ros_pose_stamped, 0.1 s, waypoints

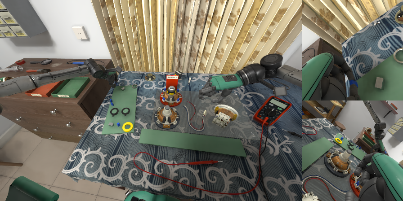R 543 -75 106, -9 33 -94, -26 90 35, 22, tips 17 21 106, 17 73 108, 6 44 74, -10 40 66, -22 39 59. L 620 431 38, 6 2 -100, -96 -29 -6, 2, tips 18 -34 106, 19 -57 108, 6 -45 63, -10 -42 56, -22 -41 51. Base. Head 18 36. Camera 172 27 473, 63 25 -73, 30 -95 -6
right_pose: {position: {x: 0.5432, y: -0.0752, z: 0.1058}, orientation: {x: 0.136, y: -0.975, z: -0.174, w: 0.024}}
right_gripper: {position: 0.0217}
right_thumb: {thumb_x: 0.0168, thumb_y: 0.0214, thumb_z: 0.1062}
right_index: {index_x: 0.0167, index_y: 0.0726, index_z: 0.1076}
right_middle: {middle_x: 0.0063, middle_y: 0.0436, middle_z: 0.0740}
right_ring: {ring_x: -0.0100, ring_y: 0.0400, ring_z: 0.0657}
right_little: {little_x: -0.0215, little_y: 0.0388, little_z: 0.0592}
left_pose: {position: {x: 0.6199, y: 0.4306, z: 0.0376}, orientation: {x: -0.802, y: 0.597, z: -0.016, w: 0.026}}
left_gripper: {position: 0.0018}
left_thumb: {thumb_x: 0.0177, thumb_y: -0.0343, thumb_z: 0.1060}
left_index: {index_x: 0.0195, index_y: -0.0569, index_z: 0.1078}
left_middle: {middle_x: 0.0063, middle_y: -0.0451, middle_z: 0.0626}
left_ring: {ring_x: -0.0100, ring_y: -0.0422, ring_z: 0.0563}
left_little: {little_x: -0.0217, little_y: -0.0414, little_z: 0.0513}
base: {forward: 0.0000, left: 0.0000, turn_left: 0.000}
head: {pan: 0.315, tilt: 0.627}

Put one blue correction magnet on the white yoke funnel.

right_pose: {position: {x: 0.5433, y: -0.0745, z: 0.1056}, orientation: {x: 0.129, y: -0.976, z: -0.172, w: 0.021}}
right_gripper: {position: 0.0227}
right_thumb: {thumb_x: 0.0159, thumb_y: 0.0206, thumb_z: 0.1064}
right_index: {index_x: 0.0162, index_y: 0.0731, index_z: 0.1076}
right_middle: {middle_x: 0.0063, middle_y: 0.0432, middle_z: 0.0739}
right_ring: {ring_x: -0.0100, ring_y: 0.0400, ring_z: 0.0648}
right_little: {little_x: -0.0207, little_y: 0.0389, little_z: 0.0577}
left_pose: {position: {x: 0.6064, y: 0.4075, z: 0.0387}, orientation: {x: -0.799, y: 0.600, z: -0.016, w: 0.027}}
left_gripper: {position: 0.0001}
left_thumb: {thumb_x: 0.0186, thumb_y: -0.0431, thumb_z: 0.1015}
left_index: {index_x: 0.0205, index_y: -0.0484, index_z: 0.1032}
left_middle: {middle_x: 0.0063, middle_y: -0.0444, middle_z: 0.0634}
left_ring: {ring_x: -0.0104, ring_y: -0.0417, ring_z: 0.0567}
left_little: {little_x: -0.0210, little_y: -0.0405, little_z: 0.0520}
base: {forward: 0.0006, left: 0.0002, turn_left: 0.000}
head: {pan: 0.303, tilt: 0.625}
